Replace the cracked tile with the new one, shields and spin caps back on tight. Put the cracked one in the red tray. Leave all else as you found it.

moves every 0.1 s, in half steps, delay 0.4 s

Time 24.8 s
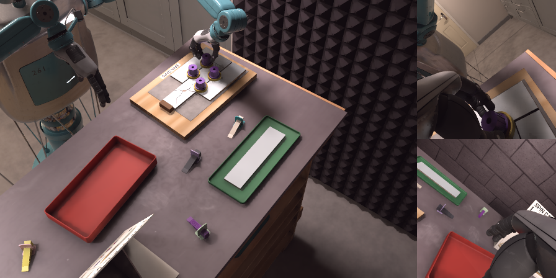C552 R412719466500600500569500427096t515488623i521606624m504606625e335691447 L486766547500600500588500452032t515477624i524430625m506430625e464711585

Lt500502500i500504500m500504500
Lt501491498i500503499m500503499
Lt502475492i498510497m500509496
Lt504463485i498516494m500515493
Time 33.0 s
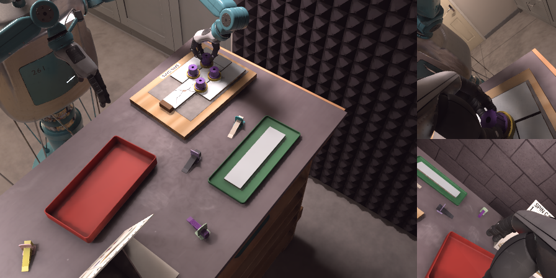C552 R412719466500600500569500427096t515488623i521606624m504606625e335692446 L486765547500600500594500466020t515471624i524436625m506436624e463711586

L500500500500394500500t502480494i498510497m499508497
L500500500500394500500t502482494i499509497m500507497
L500500500499394498500t502483495m500507498
L500500500499394498500
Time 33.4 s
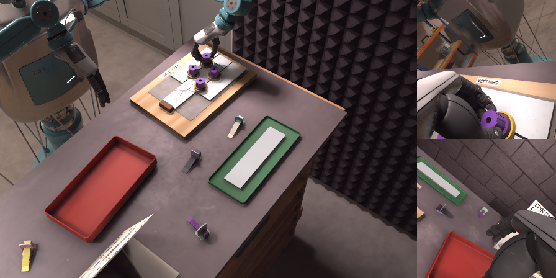C552 R412719466500600500569500427096t515488623i521606624m504606625e335692446 L486765547500600500593500536020t515471624i524436625m506436624e463712599

L500500500498396501500t502482495
L500500500498398501500
L500500500500402500500
L500500500500404500500
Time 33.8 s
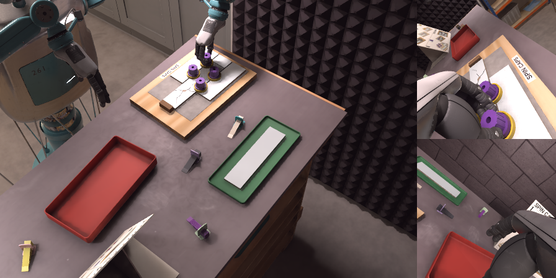C552 R412719466500600500569500427096t515488623i521606624m504606625e335692446 L486765547501600501540499592021t515471624i524436625m506436625e457717620

L500500500500402500500
L501500502498398499500
L502500501499396498500
Re498500501 L502500499500396500500e532458453
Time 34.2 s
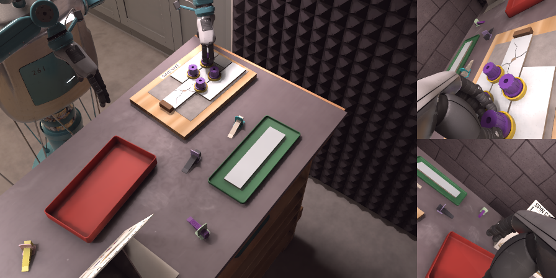C552 R412719466500600500569500427096t515488623i521606624m504606625e335692446 L486765547500600501468499595021t515472624i525436625m506436625e450725633

L502500499500394500500
L502500501500394500500
L502500499500394500500e535442404
L502500499500394500500
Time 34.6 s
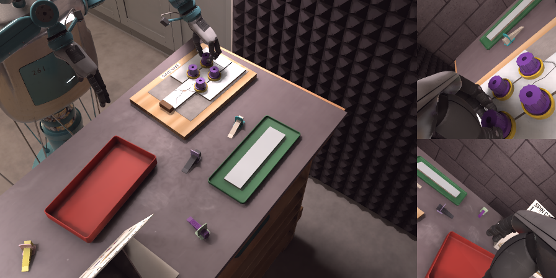C552 R412719466500600500569500427096t515488623i521606624m504606625e335692446 L486765547500600500408499540021t515471624i525436625m506435625e453721629

L500500500502394499500t502483495m500507497e522456399
L500500500502392499500
L501500502502394499500e510484417
L501500502500396500500e506490429
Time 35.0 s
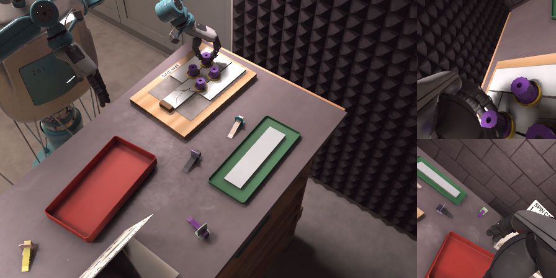C552 R412719466500600500569500427096t515488623i521606624m504606625e335692446 L486765547499600500404499473021t515472624i525436625m506436625e458712616

L500500500500422500500
L500500500500464500500
hold
Lt502488496i498506498m500504498
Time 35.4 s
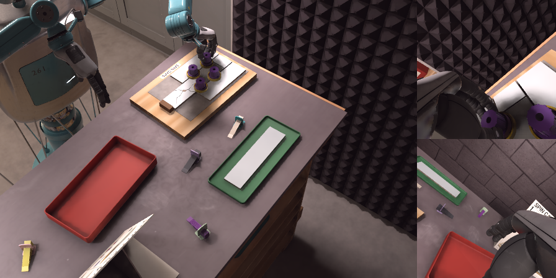C552 R412720466500600500569500427096t515488623i521606624m504606625e335692446 L486765547500600500451500413021t515472624i525436625m506436625e462706596

Lt502486496i498507498m500505498
Lt501493498i499504499m500503499
L500500500500506500500t500500501i501500500m500501500
L500500500500516500500t500501500i501499500m500499500e498494507
L500500500499528498500t500501500i500498500m500498500
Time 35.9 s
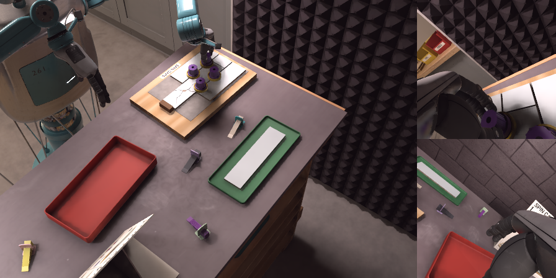C552 R412719466500600500569500427096t515488623i521606624m504606625e335692447 L486765547500600500475500403021t515472624i524436625m506436625e462706590

L500500500499554498500t500502500i500498500m500497500
L501500502500584500500t500503500i500497500m500497500e493500554
L500500500500600500500t499503500m500497500
L500500500500606500500m500499500
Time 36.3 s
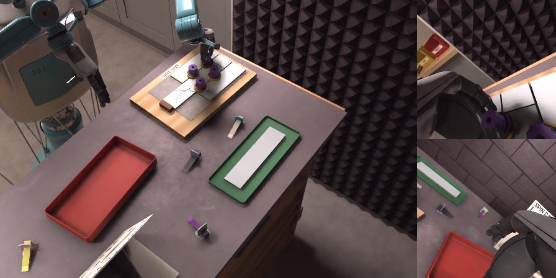C552 R412719466500600500569500427096t515488623i521606624m504606625e335692446 L486765547500600500470500405024t516474625i525435625m506435625e462705591

L500500500501606502500t500501500i499499500m500499500
L500500500501606502500i499499500
L500500500500608500500i499499500m500499500
L501500502498608501500
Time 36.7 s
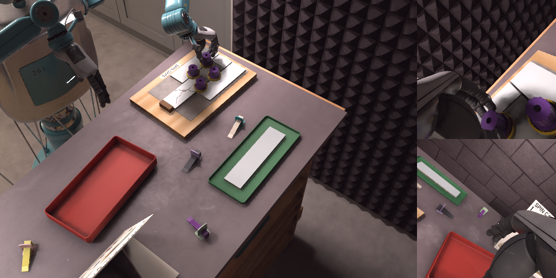C552 R412719466500600500569500427096t515488623i521606624m504606625e335692446 L486765547500600500424500435030t516476625i525432625m506431625e461705602

L501500502498606501500i500499500
L501500502498604501500
L501502502501600502500
L502500501501598502500
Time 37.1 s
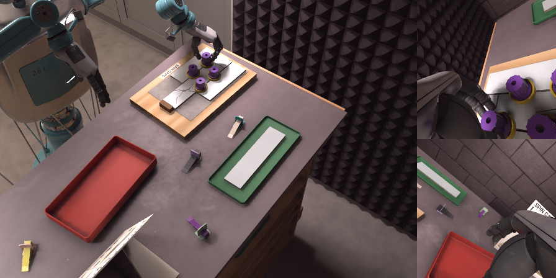C552 R412719466500600500569500427096t515488623i521606624m504606625e335692446 L486765546500600501400500509032t515477624i524431625m506430625e456715622

L502500499499598502500
L502500499498598501500
L500500500498600501500
L500500500500604500500
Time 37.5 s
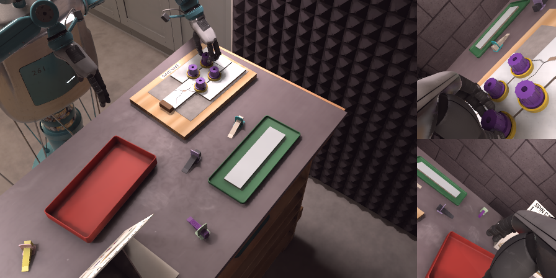C552 R412719466500600500569500427096t515488623i521606624m504606625e335692446 L486765547500600501435499576032t515477624i524430625m506430625e449725634

L499500498500606500500
L499500498500608500500e541464416
L499500498501608502500
L500500500501608502500e532474398
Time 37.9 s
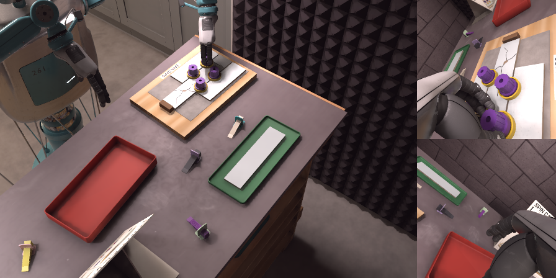C552 R412719466500600500569500427096t515488623i521606624m504606625e335692446 L486765547500600500501500600032t515477624i524430625m506430625e452723631

L500502500500608500500
L500500500502608499500
L500500500502608499500e509484407
L500500500502608499500
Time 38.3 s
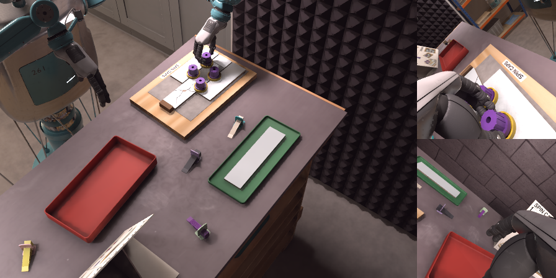C552 R412719466500600500569500427096t515488623i521606624m504606625e335691447 L486765547500600500572500570032t515477624i524430625m506430625e460716613

L500498500502598499500e496472439
L501500502502560499500
L501498502
hold
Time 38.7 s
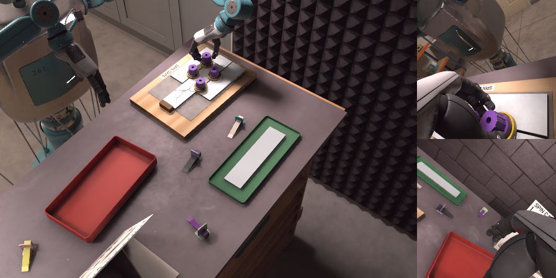C552 R412719466500600500569500427096t515488623i521606624m504606625e335692446 L486765547499600499600501497032t515477624i524430625m506430625e464713593

L501500502501500498500
L500500500
hold
Lt500496500i500503500m500502500
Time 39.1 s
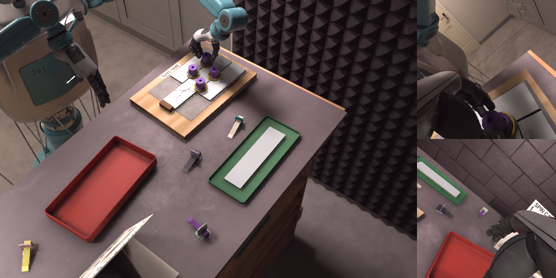C552 R412719466500600500569500427096t515488623i521606624m504606625e335692446 L486765547499600499588500453032t515477624i524430625m506430625e463710585

Lt500494500i500504500m500504500
Li500505500
Lt499500500i500505500m500504500
Lt500499499i500499500m500499500
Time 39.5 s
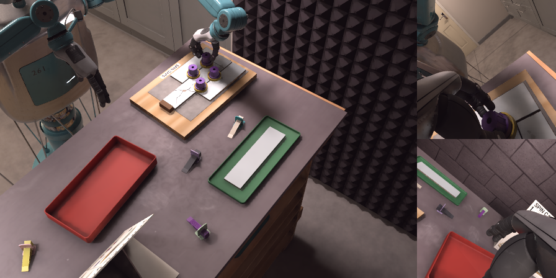C552 R412719466500600500569500427096t515488623i521606624m504606625e335692446 L486764547500600500588500453032t515477624i524430625m506430625e463710585

Lt501485496i499505498m500505498
Lt502472490i498511496m500511495
L500500500t504464486i498516495m499515494
L498500501500494500500t503466485
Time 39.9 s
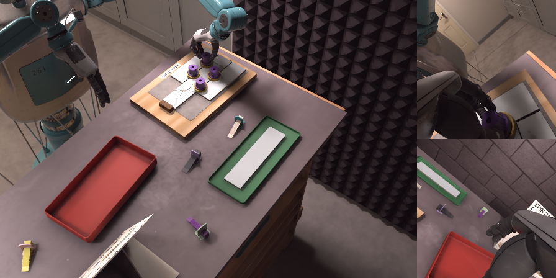C552 R412719466500600500569500427096t515488623i521606624m504606625e335692446 L486765547500600500588500453025t515474625i524435625m506434625e463710585

L498500501500468500500m499514494
L498500501500440500500t503469487i497514495m500513495
L498500501500416500500t503472490i497512496m500512496e500502548
L498500501500400500500t503475491i498511496m500510496
L498500501500394500500t503477492i499510497m500509496
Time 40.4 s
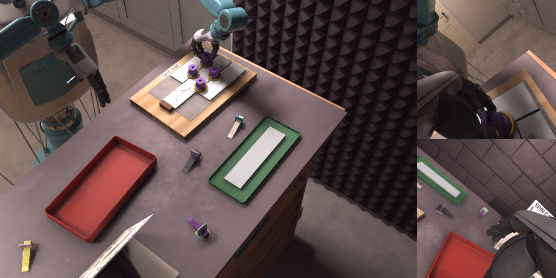C552 R412719466500600500569500427096t515488623i521606624m504606625e335692446 L486765547500600500589500454020t516471624i524436625m506436624e463710585

L498500501498394501500t502480493i499508497m500508497
L500500500498394501500t502482494i498507498m500507497
L500500500500394500500m500507498
L500500500500394500500t503481494i498508498m500508497
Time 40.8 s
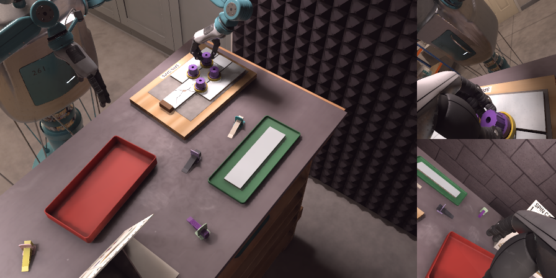C552 R412719466500600500569500427096t515488623i521606624m504606625e335692446 L486765547501600501598499519020t515471624i524436625m506435624e463712600

L500500500498396499500t503479493i499510497m500509497
L500500500498396499500
L500500500500398500500t503478493
L502500499500400500500m500510496
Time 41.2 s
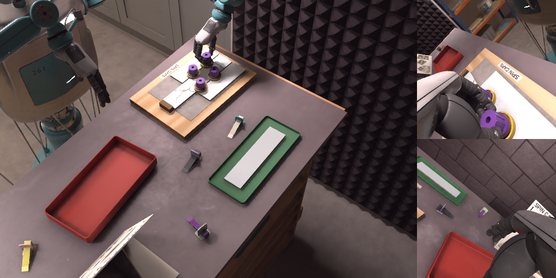C552 R412719466500600500569500427096t515488623i521606624m504606625e335692446 L486764547500600501564499577021t515471624i523435625m506435624e459715616

L502500499498398501500
L502500499498398501500
L502500499500398500500
L502500499500396500500
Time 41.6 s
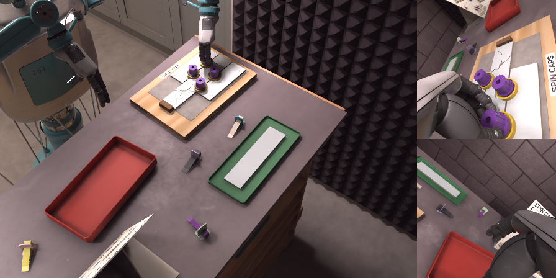C552 R412719466500600500569500427096t515488623i521606624m504606625e335692446 L486764547500600501493499600020t515470624i524435625m506435625e451724632

Re500502500 L502500499499394498500e532452448
L502500499499394498500
L502500501500394500500
L502500499500394500500e534444406
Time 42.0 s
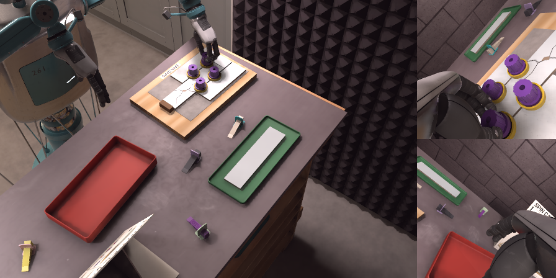C552 R412719466500600500569500427096t515488623i521606624m504606625e335692446 L486764547500600501421499561020t515470624i524436625m506435624e451723631

L502500499500394500500
L502500501500394500500e518456402
L502498501500394500500
L502498501502394499500t503479493m500508497e508478416
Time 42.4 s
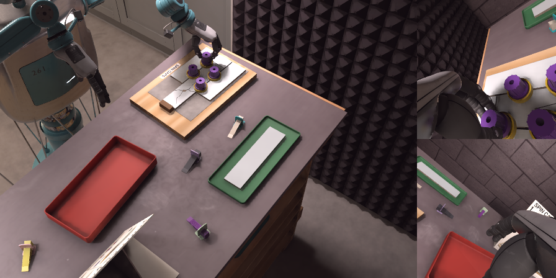C552 R412719466500600500569500427096t515488623i521606624m504606625e335692446 L486764547500600500400500498020t515471624i524436625m506435624e457714620

L500498500502396499500
L500498500500428500500
hold
L500500500501494502500
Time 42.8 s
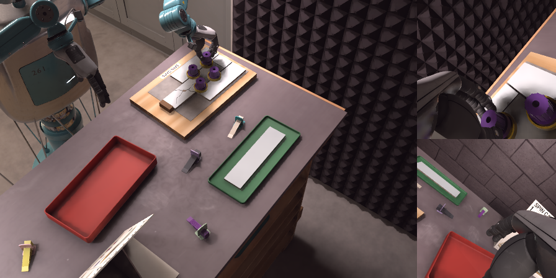C552 R412719466500600500569500427096t515488623i521606624m504606625e335692446 L486764547500600499438500422020t515471624i524436625m506435624e462705596

Lt503484495i498507498m499507498
L500500500500500500500t503486496i498506498m499506498
Lt502488497i499505499m500505499
Lt500495499i500503499m501502499
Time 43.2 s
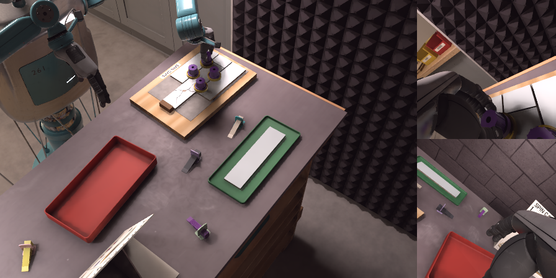C552 R412719466500600500569500427096t515488623i521606624m504606625e335692446 L486764547500600500475500403021t515471624i524436625m507435624e462705590

L501502502t499500500i501500500m501500500
L500504500t499501500m500499500
L500506500t500501500i500498500m500498500
L500508500t500501500i500498500m500497500
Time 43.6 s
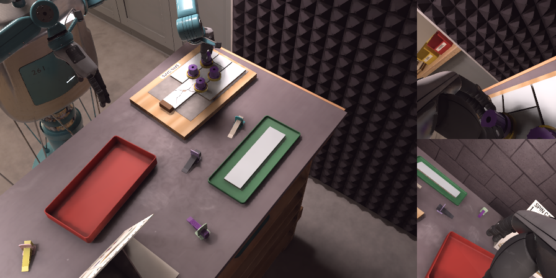C552 R412719466500600500569500427096t515488623i521606624m504606625e335692446 L486764547500600500476500403021t516471624i524435625m506435625e462705590

L500510500502498499500t500504500i500495500m500495500
L500512500t500512499i500490500m500490500
L500512500502498499500t500515499i499487500m500488500
L500514500t500510500
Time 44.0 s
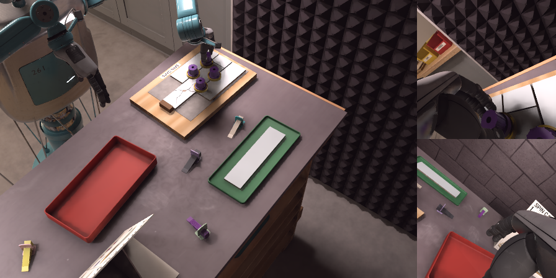C552 R412719466500600500569500427096t515488623i521606624m504606625e335692446 L486764547500600500476500403025t515473624i525434625m506433625e462705590

L500514500
L500516500
L500518500
L500516500
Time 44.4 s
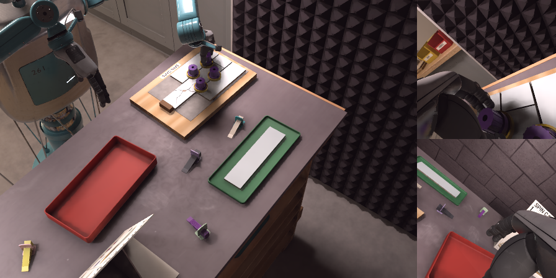C552 R412719466500600500569500427096t515488623i521606624m504606625e335692446 L486767547500600502477502403049t515486624i524422625m507422625e462706589

L500510500
L500508500
hold
hold
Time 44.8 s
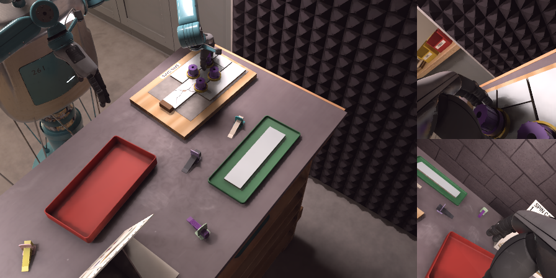C552 R412719466500600500569500427096t515488623i521606624m504606625e335692446 L486770547501600502477502403054t515488624i524419625m507419625e463708588

Lt500494500i500504500m500504500
Li500505500m500505500
hold
L501506502i500504500m500505500
Lt500495500i500504500m500504500
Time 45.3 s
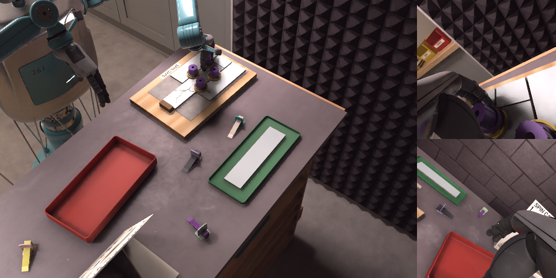C552 R412719466500600500569500427096t515488623i521606624m504606625e335692446 L486771546501600501477501403053t515487624i524419625m507419625e463708589

Li500504500m500505500
Lt500498500i500499500m500501500
Lt500494500i500501500m500502500
Lt501489499i500503500m500504499
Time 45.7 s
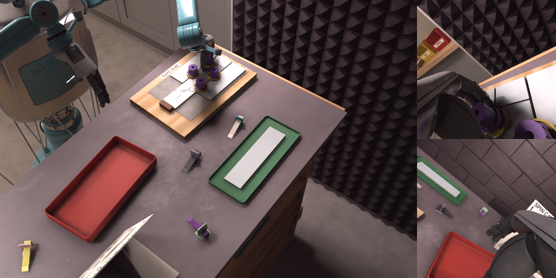C552 R412719466500600500569500427096t515488623i521606624m504606625e335692446 L486771546501600500477500403047t515486624i524424625m507424625e463708589

Lt501486498i499505499m500505498
Lt501487498
Lt501486498i499507499m500507498
L501498502i500507499
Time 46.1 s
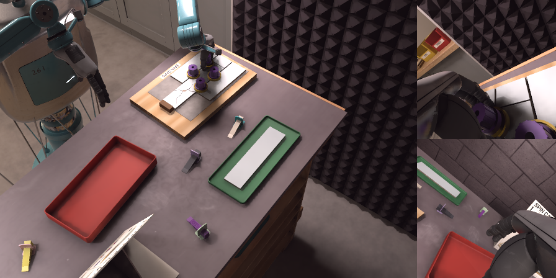C552 R412719466500600500569500427096t515488623i521606624m504606625e335692446 L486771546501600500477501403045t515485624i524426625m507426625e463708589

L501480502
L504458499502506499500
L512446492502522499500t500491499i499505500m499505500
L532452480500544500500e492472500
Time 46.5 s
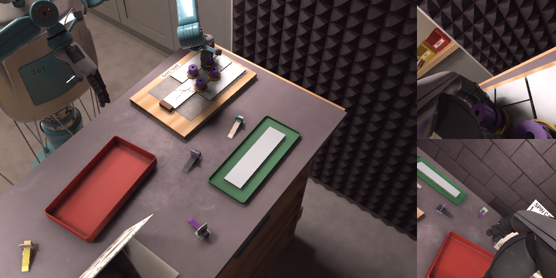C552 R412719466500600500569500427096t515488623i521606624m504606625e335692446 L486771546501600501477501403040t515482624i523427625m507427625e463708589

L560472465500572500500m500505499e494482502
L582488454500592500500i500505499e498494507
L589498450500600500500t501489498m500505498e500502515
L591500449500604500500t501487498i500506498m500506498e501506523
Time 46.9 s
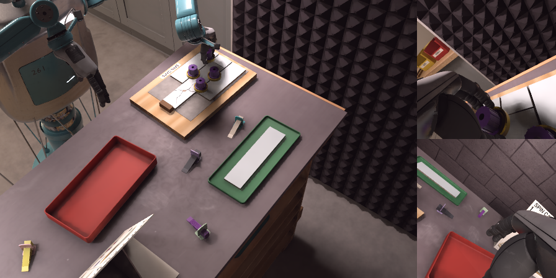C552 R412719466500600500569500427096t515488623i521606624m504606625e335692446 L488762545501600502466502406040t515482624i524427626m506428625e462705589

L591500447499604498500t501486498
L589500448498602499500i499506499
L586502453498598499500
L579504457498592499500
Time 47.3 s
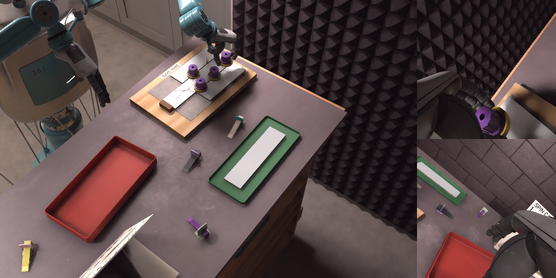C552 R412719466500600500569500427096t515488623i521606624m504606625e335692446 L505760535500600501415501447040t515482624i524427626m506428625e461703590

L563518466496582499500
L548534473496576499500
L538544480498572499500
L523558487498570499500
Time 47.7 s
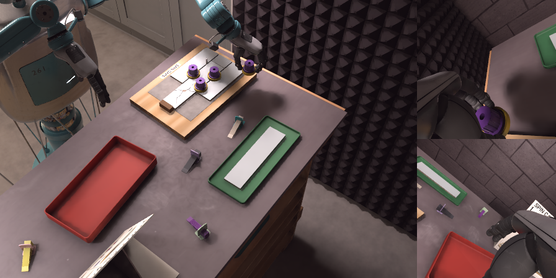C552 R412719466500600500569500427096t515488623i521606624m504606625e335692446 L523759525501600501402501518039t515482624i524427625m507428625e462707593

L509566495498564499500
L502560501498538499500
L501546502498514501500e500520492
L500526500500502500500
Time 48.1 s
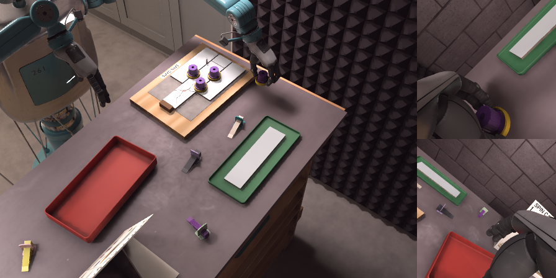C552 R412719466500600500569500427096t515488623i521606624m504606625e335692446 L533767519501600500427501568039t515482624i524427625m507428625e464716588

Lt501491499i499505499m500504499
L500506500
Lt502489498m500505498
Lt501492499i500504499m500504499
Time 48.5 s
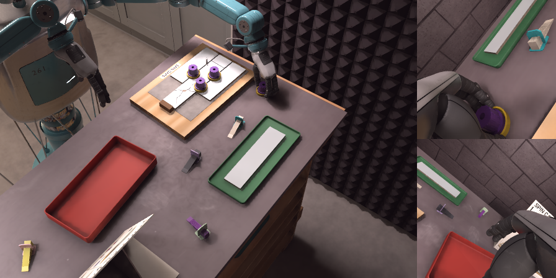C552 R412719466500600500569500427096t515488623i521606624m504606625e335692446 L534778519501600498445502583040t515482624i524427625m507428625e465725584

Lt500497500i500501500m500501500
L500504500t500501500i500499500m500499500
L500500500t500502500i500499500m500499500
L500492500t500502500i500498500m500498500
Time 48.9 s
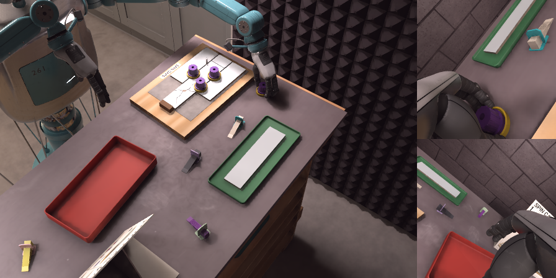C552 R412719466500600500569500427096t515488623i521606624m504606625e335692446 L534778519501600499444502583040t515482624i524427625m507428625e465724584

L501466502t500503500i500498500m500498500
L496436501t500503500i500497500m500497500
L483416505t500501500i500497500m500496500
L465414509t501500500
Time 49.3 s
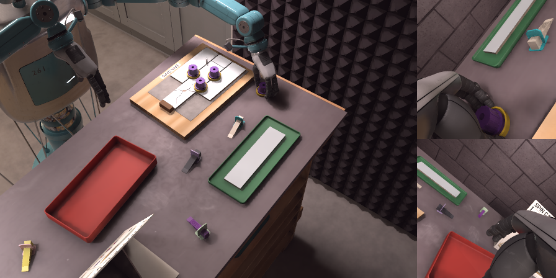C552 R412719466500600500569500427096t515488623i521606624m504606625e335692446 L534778519501600499444501583043t514484624i524426625m507426626e465724584

L436446517
L411480523e489480593
L413496522500516500500e487494579
L432500517501542502500e493506544
